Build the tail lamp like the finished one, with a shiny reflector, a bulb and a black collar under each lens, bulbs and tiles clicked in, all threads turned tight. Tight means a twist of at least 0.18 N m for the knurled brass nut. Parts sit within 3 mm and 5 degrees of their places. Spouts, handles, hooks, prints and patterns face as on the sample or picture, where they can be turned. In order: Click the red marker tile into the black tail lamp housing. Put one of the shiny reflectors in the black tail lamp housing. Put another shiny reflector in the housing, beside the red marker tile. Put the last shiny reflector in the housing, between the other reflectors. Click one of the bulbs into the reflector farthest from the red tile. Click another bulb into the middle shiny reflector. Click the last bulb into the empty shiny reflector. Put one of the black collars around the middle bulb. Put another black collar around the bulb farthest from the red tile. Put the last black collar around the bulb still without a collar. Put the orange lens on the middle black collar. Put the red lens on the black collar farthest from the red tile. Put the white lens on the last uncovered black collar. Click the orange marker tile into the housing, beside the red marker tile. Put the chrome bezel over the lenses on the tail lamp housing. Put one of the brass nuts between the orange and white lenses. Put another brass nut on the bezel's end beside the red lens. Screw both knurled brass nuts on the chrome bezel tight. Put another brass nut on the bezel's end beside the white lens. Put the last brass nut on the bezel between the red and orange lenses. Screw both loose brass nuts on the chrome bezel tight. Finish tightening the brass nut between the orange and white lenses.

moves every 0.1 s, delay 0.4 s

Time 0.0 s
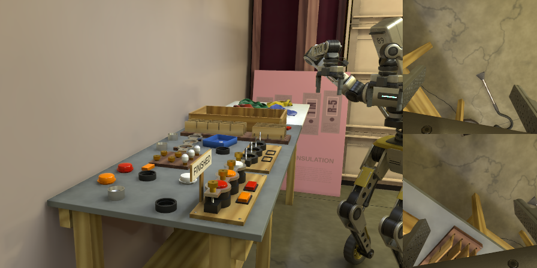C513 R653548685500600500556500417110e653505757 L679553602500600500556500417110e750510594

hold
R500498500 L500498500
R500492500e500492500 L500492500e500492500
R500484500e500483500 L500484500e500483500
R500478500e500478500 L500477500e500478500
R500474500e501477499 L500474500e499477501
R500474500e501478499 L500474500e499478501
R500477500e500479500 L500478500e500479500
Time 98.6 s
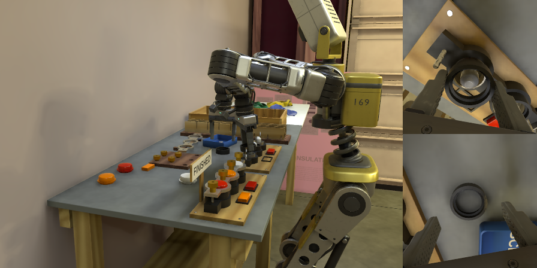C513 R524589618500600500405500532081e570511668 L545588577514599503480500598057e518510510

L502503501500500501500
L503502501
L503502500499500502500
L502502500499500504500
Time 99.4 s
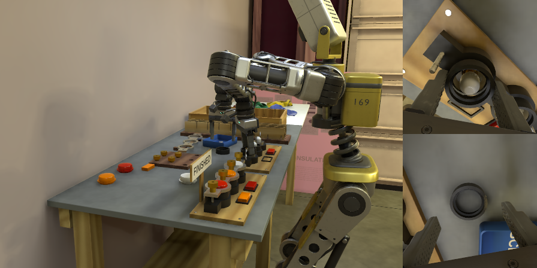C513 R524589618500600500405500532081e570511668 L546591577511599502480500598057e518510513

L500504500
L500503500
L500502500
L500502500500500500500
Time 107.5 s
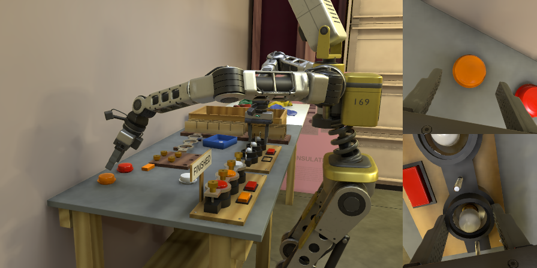C513 R561593623500600500405500532079e589511684 L430590528449586503506500600071e519523495

L494509500
L497503500
hold
hold
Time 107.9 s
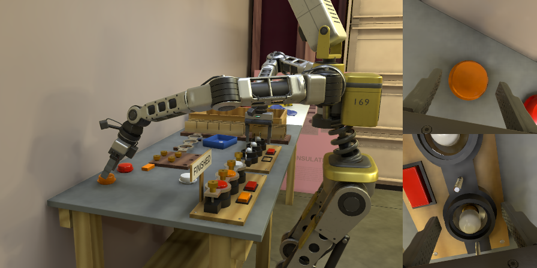C513 R561594623500600500405500532079e589511684 L425598528449586503506500600071e517530502

hold
L500500500500500500474
hold
hold
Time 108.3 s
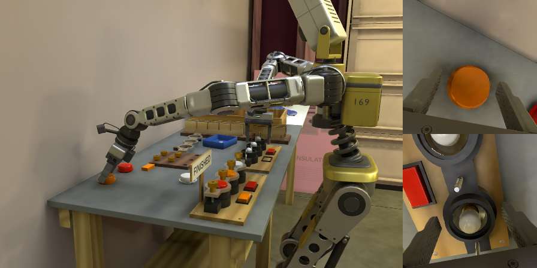C513 R561593623500600500405500532079e589511684 L424599528449586504506500600071e517531503

hold
hold
hold
R500493500 L502494501
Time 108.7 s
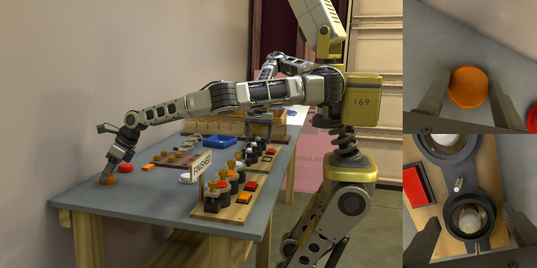C513 R561593623500600500405500532079e589511684 L424599528449586504506500600049e517531503

R499485501 L505488503
R494476504 L517484510500502500500
R486472509e509483499 L531485518500505500500
R472474517e507486499 L542487523499508499500
R461480524 L547490526500509498500
R455486528 L549491528500509498500
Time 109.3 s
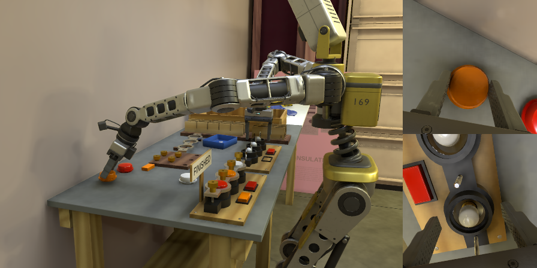C513 R560586624500600500405500532079e591509684 L429594531449586505509500600049e518527499

R453491529 L549492529500509499500
R452493529 L549492528500509499500
R453493529 L549493528500509498500e504487495
R456494527 L549492528499509498500
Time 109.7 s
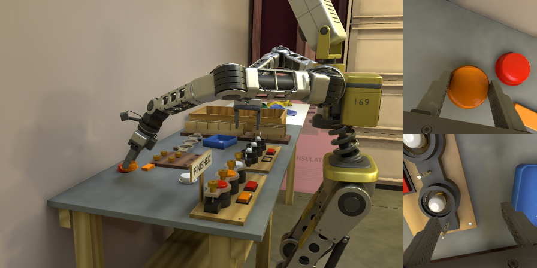C513 R545579633500600500405500532079e593505684 L446590541450586510520500598049e521517488

R461494525 L549492529499509498500
R472496518 L549492528500508499500
R482498511e492499494 L549493528500508499500
R492499505e496497496 L549492528500509499500
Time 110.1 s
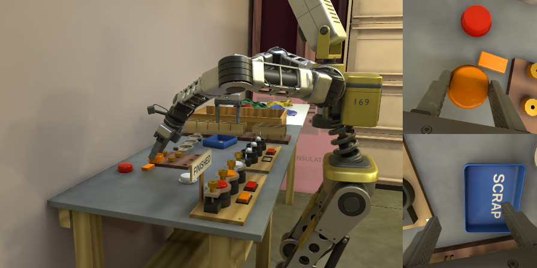C513 R526576645501600500405501532079e586507681 L467586553453587516532500595049e524512485

L549492528499509499500
R500500500 L549493528499509498500e496489519
L548492528500509499500e496487522
L548492528500508499500
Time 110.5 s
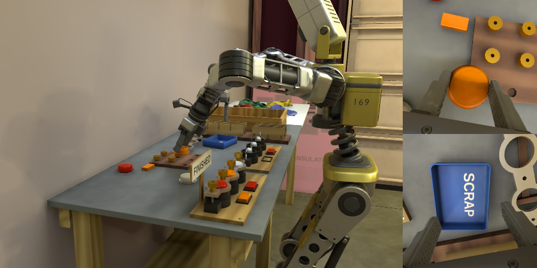C513 R517574651500600500405500532079e582507679 L490582566457588521545500589049e523509487

L549492527499508499500
L549493528499509499500
L549493528500509499500
L549493527500509498500e500491539
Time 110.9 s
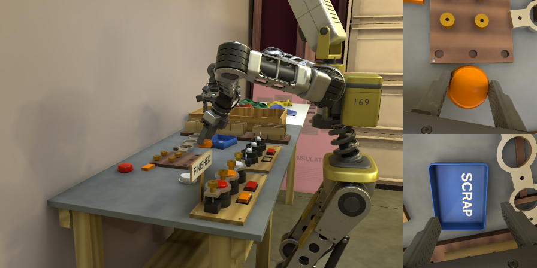C513 R517574650500600500405500532079e582506679 L511579578461588526556500583049e522504496

L549493527499509498500e502490542
L549495528499510499500e504493544
L548499527500510499500e506498544
L539508522500507499500
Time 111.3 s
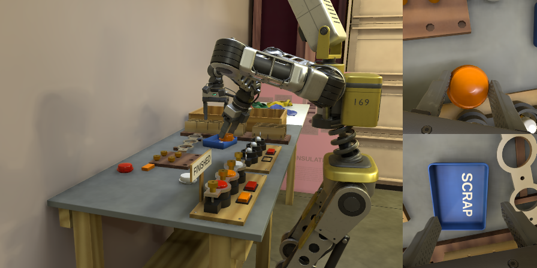C513 R517574650500600500405500532079e582506679 L532576589466589530566500575049e520501511

L529516516500504499500
L515518509
L505515503
L500508500
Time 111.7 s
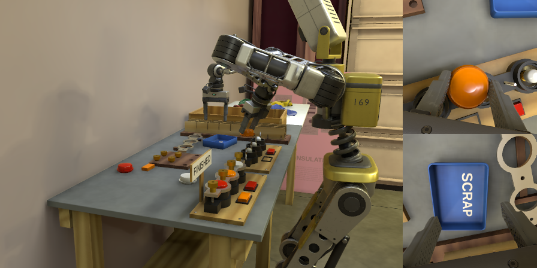C513 R517574651500600500405500532079e582507679 L549576599471590532574500567049e522500530

hold
hold
hold
L500500499
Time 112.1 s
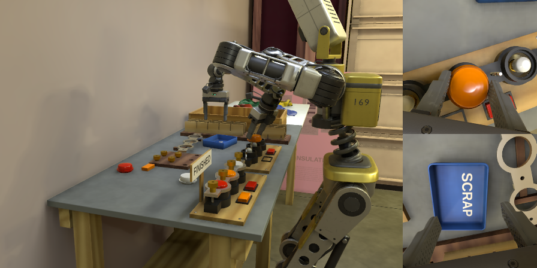C513 R517574650500600500405500532079e582506679 L553583601472590533575500566049e523504536

L500501499
L499503500
L500505500
L500506500
L500505500
L500504500
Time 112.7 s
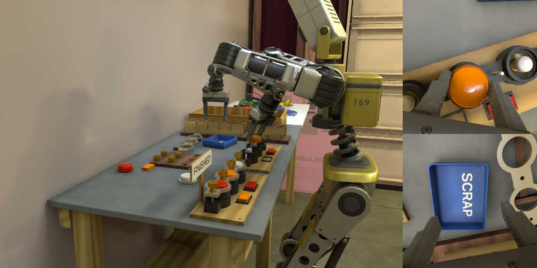C513 R517574650500600500405500532079e582507679 L553583601471590533575500566049e523504536

L500503500
L500503500
L499502501
L499502501501500501500
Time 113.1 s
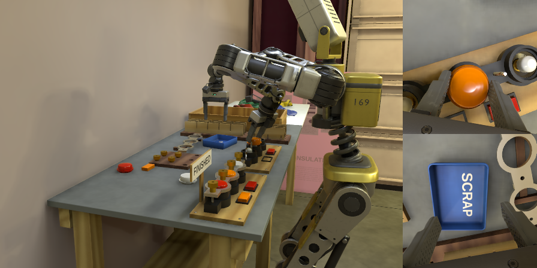C513 R517574651500600500405500532079e582507679 L553585601471590533575500566049e522506536

L499502501502500502500
L500501501503500502500
L500502500503500503500
L500502499503500503500e502499504
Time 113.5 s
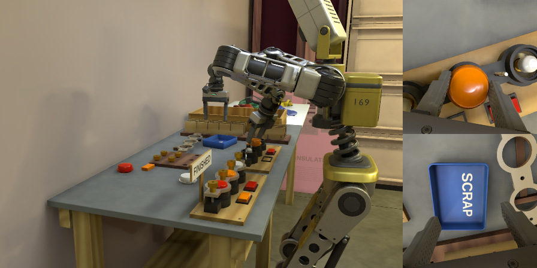C513 R517574651500600500405500532079e582507679 L553586601471589534575500566049e522507537

L501502499503500503500
L501503499
L501503499
L500504499
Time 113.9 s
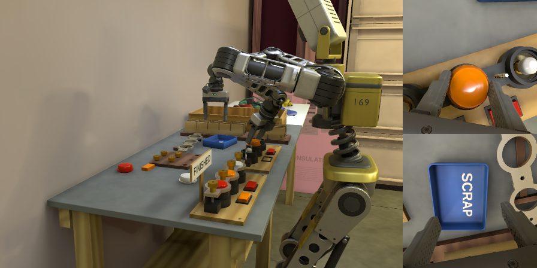C513 R517574651500600500405500532079e582506679 L553587601467587538575500566049e522507538

hold
hold
L500500500500500500500
hold
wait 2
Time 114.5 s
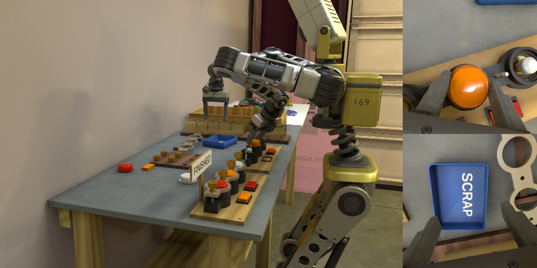C513 R517574650500600500405500532079e582506679 L553587601466585539575500566049e522507538

hold
L500500500500500500520
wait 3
L500499500
L500495500
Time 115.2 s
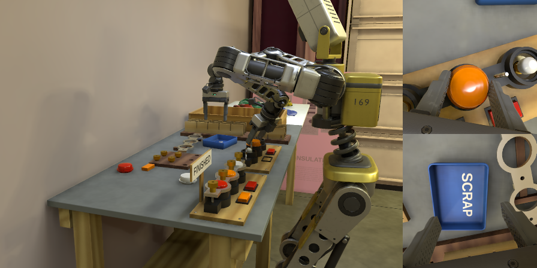C513 R517574650500600500405500532079e582506679 L553587601466585540575500566069e522507538

L499490499499500500500
L494481497
L484475494500499500503
L468480488500495500500e497484466
L455491482500490500500e495491461
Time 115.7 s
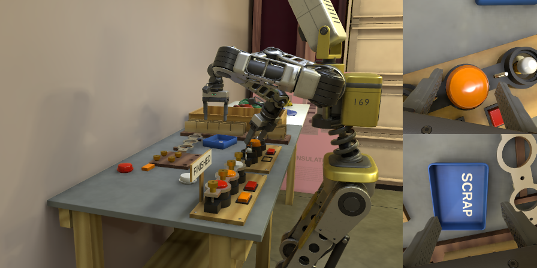C513 R517574651500600500405500532079e582506679 L553586601466585539575500566069e523506537

L449499480500488500500e495499461
L448503480500489500500e496503463
L448505479500489500500e498505466
L448505479500489500500e499506469
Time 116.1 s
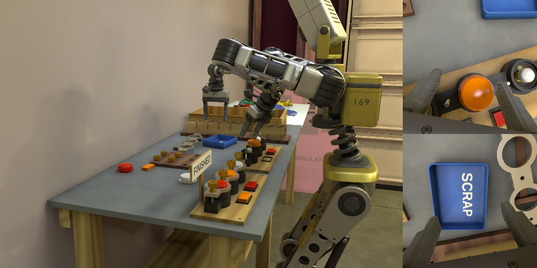C513 R517574650500600500405500532079e582506679 L543577598464586537572500570072e521500524

L449506480500490500500e500507473
L449506480500490501500e501505479
L449506480500490501500e501506481
L449505480500490500500
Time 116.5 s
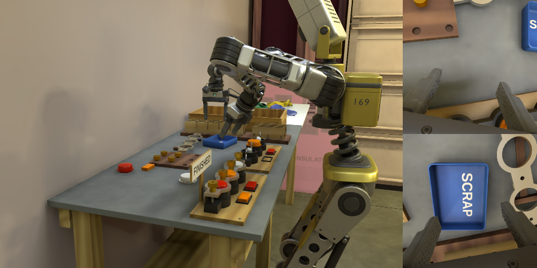C513 R517574651500600500405500532079e582506679 L521579589459586531559500581072e520502509

L449506479500490500500
L449506479500489500500
L449506480499489500500e499506496
L450506480500490500500e498507501
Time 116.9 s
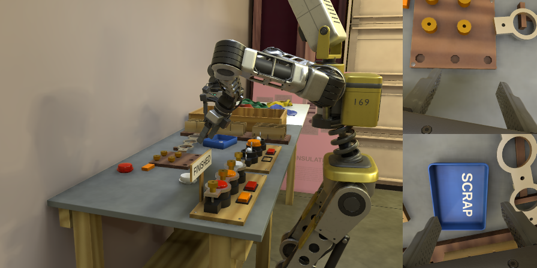C513 R517574651500600500405500532079e582507679 L499581580454586524547500589072e520505500

L449505480500490501500e498507502
L449505479500490501500
L450505480500490500500
L451505481500490500500
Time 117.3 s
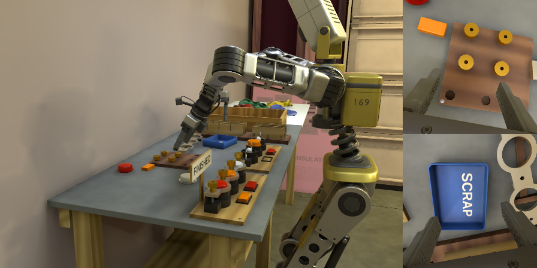C513 R517574651500600500405500532079e582506679 L474584570451586516531500595072e520508498

L454505482500490501500
L460504484500492501500
L471503489500494500500
L482502494
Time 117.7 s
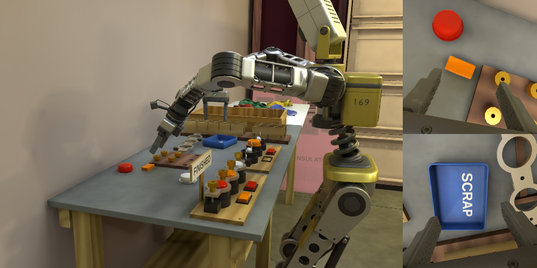C513 R517574650500600500405500532079e582506679 L453586561450586508516500599072e518513501

L492500497500499501500
hold
hold
hold
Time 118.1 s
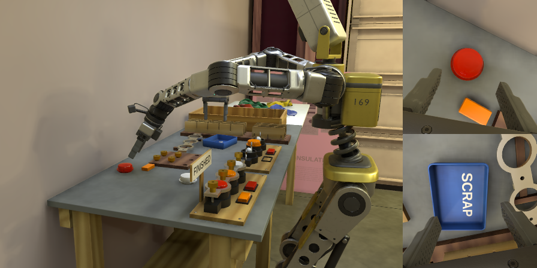C513 R517574650500600500405500532079e582506679 L440588557449586504507500600072e517519506

L497506501
L493512501
L490518502
L489519501
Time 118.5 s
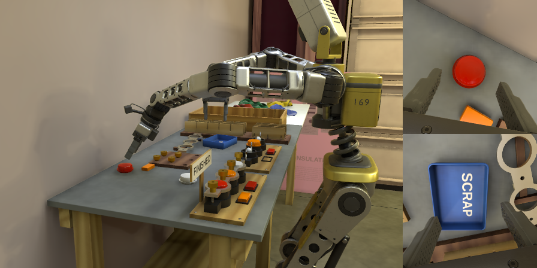C513 R517574651500600500405500532079e582506679 L439588556449586504507500600072e517519506

L490518501
L491515501
L494509501
L497504500
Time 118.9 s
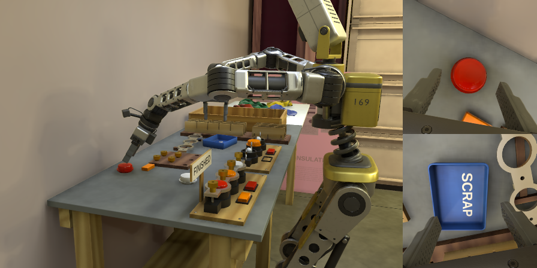C513 R517574651500600500405500532079e582506679 L436594557449586504507500600072e516524511

hold
hold
L500500500500500500473
hold
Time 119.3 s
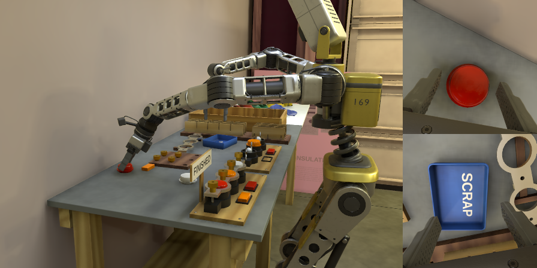C513 R517574651500600500405500532079e582506679 L433599557449586504507500600072e516528514

hold
hold
hold
hold
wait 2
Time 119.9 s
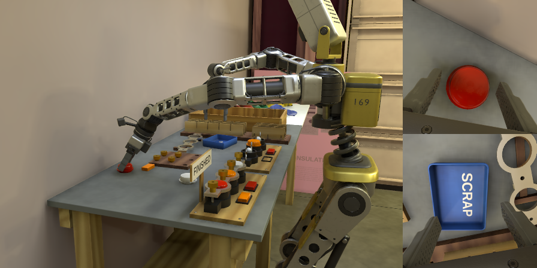C513 R517574651500600500405500532079e582506679 L433599557448586504507500600052e516529514

L501493500
L503485501
L513475503500499500500
L526470505
L540473507500497499500e504464479
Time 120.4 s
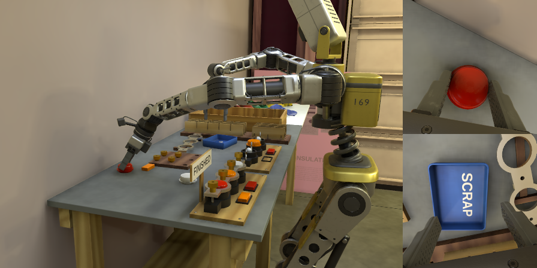C513 R517574651500600500405500532079e582506679 L433598557449586504507500600048e516528514

L550481509500496498500e505468483
L556489510500495498500
L557493510500496498500
L558495510499496498500
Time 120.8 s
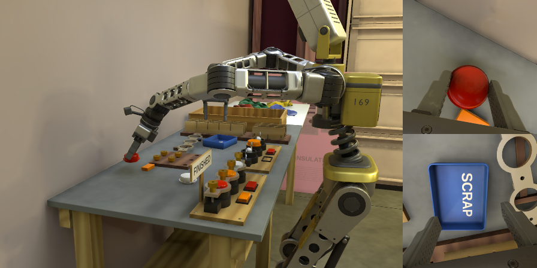C513 R517574650500600500405500532079e582506679 L443587559449586503505500600048e517516507

L558496511499496498500
L558496511500496498500e503487503
L557495511500496498500e503486507
L557496511500496498500e502488511
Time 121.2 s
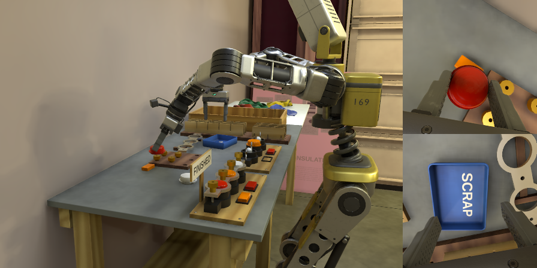C513 R517574650500600500405500532079e582506679 L470583563450587499498500600048e519508501

L558496511500496498500
L558496511500496498500
L558496511500496498500
L558495511500496498500e502492528
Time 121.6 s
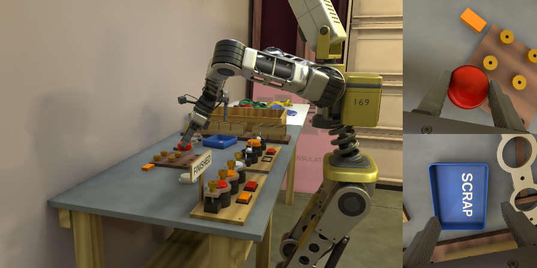C513 R517574651500600500405500532079e582507679 L494581568452588496492500600048e521502504

L557495511500496498500e503491532
L557496511500496498500e504494537
L556499511500496498500e505497540
L550503509500496498500e507501539
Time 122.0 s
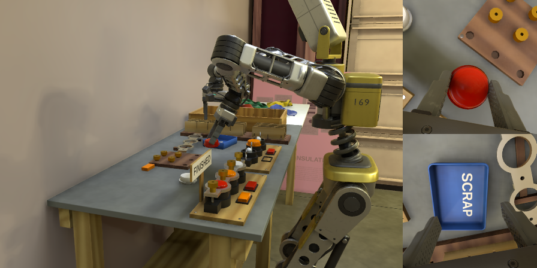C513 R517574650500600500405500532079e582507679 L519578572454589494486500599048e521499513

L541507507
L524511504500499499500
L509513502
L501509501
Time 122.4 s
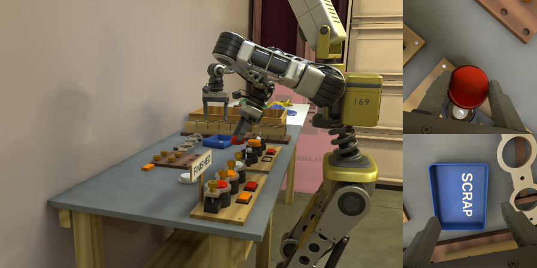C513 R517575651500600500405500532079e582506679 L541578577456590492481500598048e523497529

hold
hold
hold
L499501499
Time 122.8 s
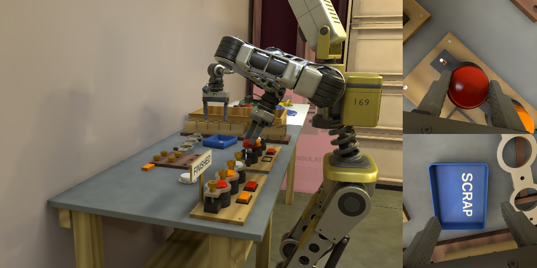C513 R517574650500600500405500532079e582506679 L545582578457590491481500598048e524500536

L499503499
L500505499
L500505500
L500505500
L500504500
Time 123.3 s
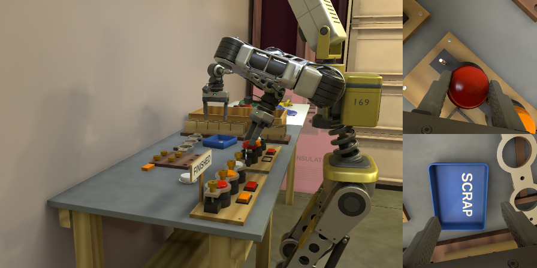C513 R517574650500600500405500532079e582506679 L545583577457590491481500598048e524501536

L499503500
hold
L498501500500500501500
L498501499500500502500
